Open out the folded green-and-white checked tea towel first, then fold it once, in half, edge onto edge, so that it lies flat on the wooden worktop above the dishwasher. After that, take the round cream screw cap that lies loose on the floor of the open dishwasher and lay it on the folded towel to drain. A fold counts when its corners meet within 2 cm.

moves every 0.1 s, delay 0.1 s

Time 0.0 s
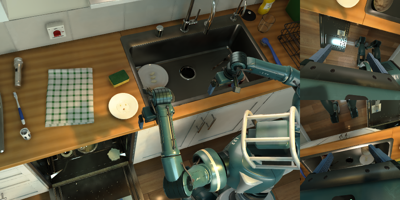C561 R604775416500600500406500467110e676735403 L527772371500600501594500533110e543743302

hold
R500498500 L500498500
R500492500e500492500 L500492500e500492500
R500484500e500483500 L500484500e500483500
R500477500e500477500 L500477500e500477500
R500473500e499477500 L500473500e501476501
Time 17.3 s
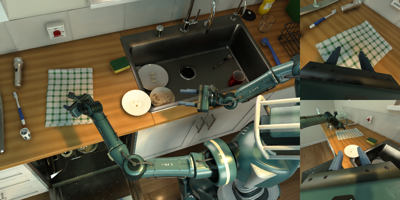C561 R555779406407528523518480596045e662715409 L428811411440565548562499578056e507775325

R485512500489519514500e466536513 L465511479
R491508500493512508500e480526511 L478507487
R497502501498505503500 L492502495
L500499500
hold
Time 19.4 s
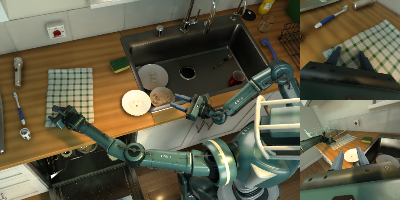C561 R549783406411517543544500590040e648727412 L411828406438561549561500579056e508783340

L504501505499500499490
L505501506499500499490
L506502507500501499490
L506501506500500500490
L505501506500500500490
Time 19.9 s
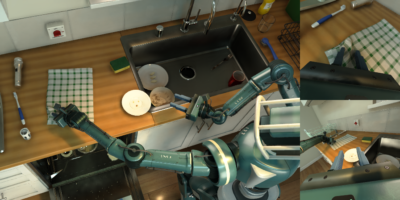C561 R549784406411517543544500590040e648727412 L412828408438561549562500579033e508783339

L505501506500500500490
L505501506500500499490
L504501505500500499492
L503501504500500500493
L501501501
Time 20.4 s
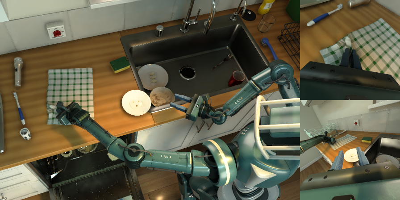C561 R549784406411517543544500590040e648727412 L415828411438562549561500579007e507782339

L500501500500500500495
hold
hold
hold
hold
L503491501
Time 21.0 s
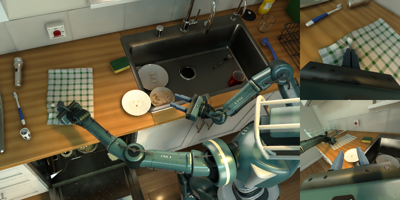C561 R549784406411517543544500590040e648727412 L415828411438561549561500579002e507782339

L505482503
L506475504
L507475505
L507475505e498488495
L507478505
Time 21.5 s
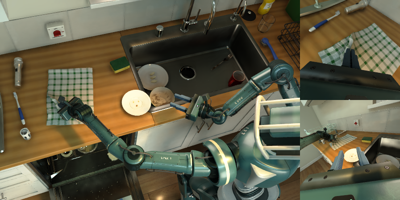C561 R549784406411517543544500590040e648727412 L418818413438562548561500579002e507779336

L504485503
hold
hold
hold
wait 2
L513494502492509500500
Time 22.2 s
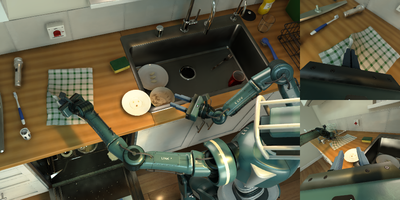C561 R549784406411517543544500590040e648727412 L419813414438561549561500579002e507776335

L526488504485518501500
L532484505482522502500
L532486504482522502500
L531486504482522502500
L531486503481522502500
